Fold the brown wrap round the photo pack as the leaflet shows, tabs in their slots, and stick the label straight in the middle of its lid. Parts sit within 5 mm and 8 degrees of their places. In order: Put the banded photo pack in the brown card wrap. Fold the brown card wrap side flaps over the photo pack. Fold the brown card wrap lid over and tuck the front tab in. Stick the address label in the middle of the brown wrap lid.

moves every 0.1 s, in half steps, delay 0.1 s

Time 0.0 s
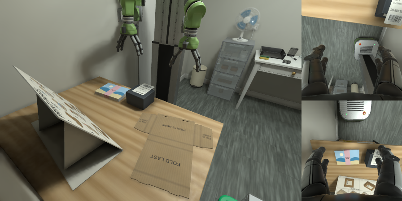C534 R470557468500600500588500453126t518426647i518574647m482574647r482426647e475512543 L548564433500600500412500547126t518574647i518426647m482426647r482574647e563523505

R501498502 L501498502
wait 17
R497500499500504500500 L496500495500502500500
R484496484500528500500 L481500456508508497500e487478443
R468492468500556500500 L464500419514518497500e475460394
R460490456500570500500 L454496425515540499500e473456400
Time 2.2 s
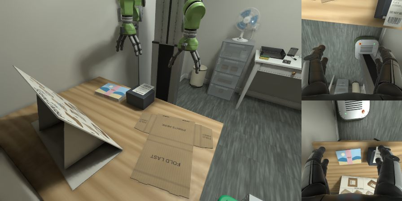C534 R467556465500600500577500437126t518426647i518574647m482574647r482426647e474512538 L545564425501600506415498552126t518574647i518426647m482426647r482574647e560519494

R459492455500570500500 L447498457514560504500e475466432
R460490456498570501500 L449496486513570506500e480470458
R462488462498570501500 L452494501509570508500e483478474
R463486464498570501500 L458494512508570510500e486484484
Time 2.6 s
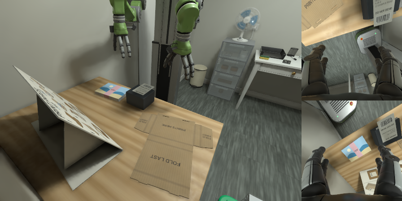C534 R459554454500600501536500407126t518426647i518574647m482574647r482426647e471513528 L534564418503599514447489584126t518574647i518426647m482426647r482574647e556512483

R460488463499570503500 L462496513506572513500e488488489
R461488458499570503500 L466496511505572515500e490488495
R460490456500570500500e480486454 L470498512503572516500
R460490456498568501500e478486455 L473500513501570515500e496502501
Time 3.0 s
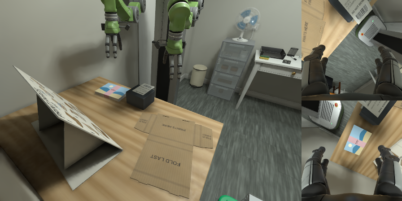C534 R451552446500600501485501401126t518426647i518574647m482574647r482426647e468511517 L527564421502599517498483599126t518574647i518426647m482426647r482574647e554510482

R464490462498564501500 L476500517497570516500
R478492478498542501500 L477498520497570516500
L480496522495570516500
L482498523495572516500
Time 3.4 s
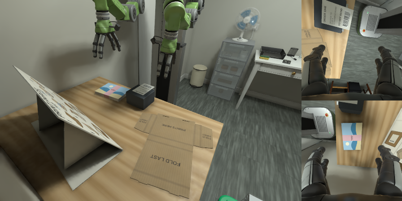C534 R446551440500600501455501411126t518426647i518574647m482574647r482426647e465510511 L522564424499599514549488587126t518574647i518426647m482426647r482574647e554513485

L484496522494572515500
L484494522494570515500
L484494520494570515500
L488492521494570515500
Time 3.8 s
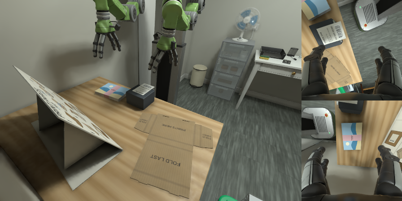C534 R446551440500600500456500410126t518426647i518574647m482574647r482426647e465511511 L518563428494599511586499551126t518574647i518426647m482426647r482574647e555516489

L491488524494572515500e508498516
L494484525494572515500e509494520
L496482527492570515500e508494518
L499482528492570515500e511492520
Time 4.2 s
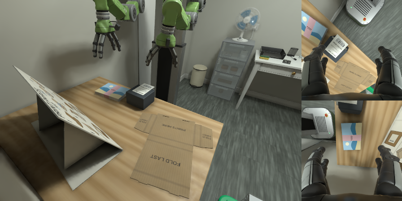C534 R446551440500600500456500410126t518426647i518574647m482574647r482426647e465510512 L516560433489599510599511501126t518574647i518426647m482426647r482574647e557516493

L499478528492570515500e511486520
L499478528492572515500e510492518
L500480525492566515500e510490516
L501486516495542510500e506490511
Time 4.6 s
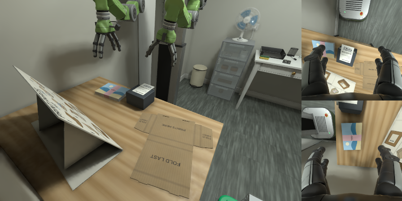C534 R446551440500600500456500410126t518426647i518574647m482574647r482426647e465510511 L516556438484598511586520452126t518574647i518426647m482426647r482574647e559514498

hold
L501498502500502500500
hold
hold
